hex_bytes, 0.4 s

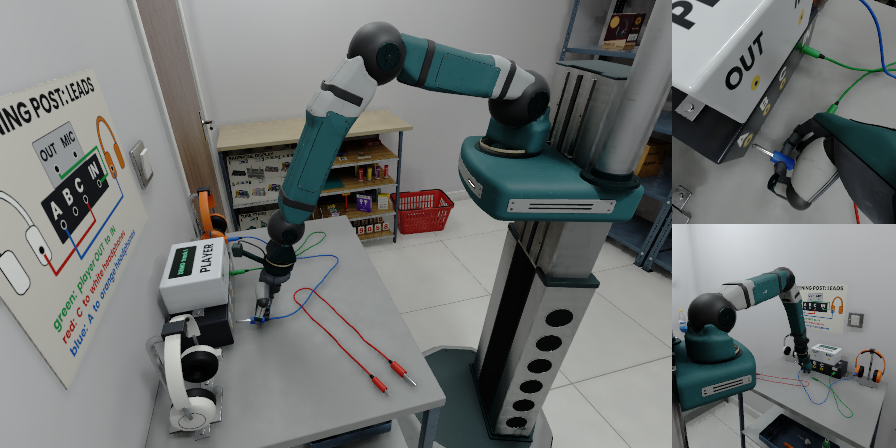R -194 575 537, -20 71 -67, -20 64 74, 2, tips 19 34 106, 20 58 107, 7 45 63. Base. Camera 594, -2 51 86, 100 4 0

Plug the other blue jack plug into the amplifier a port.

86082E83180180D81AFFF800800800800800800800800800800800800
